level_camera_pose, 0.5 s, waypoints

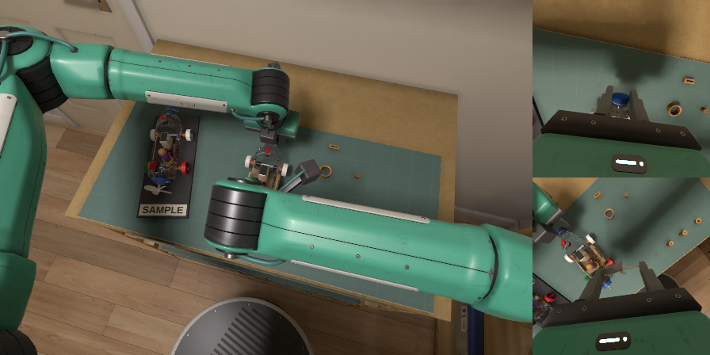R 19 526 150, 29 91 29, 71 0 -71, 63. L 3 629 362, 4 98 17, 97 0 -25, 29. Base. Camera 700, -2 93 38, 100 3 0
R505632287529591529571500429063 L501657340504598517597500475029 B500500500

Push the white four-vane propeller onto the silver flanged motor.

R489643280523577560593500464054 L501657340505598517597500476000 B501500500
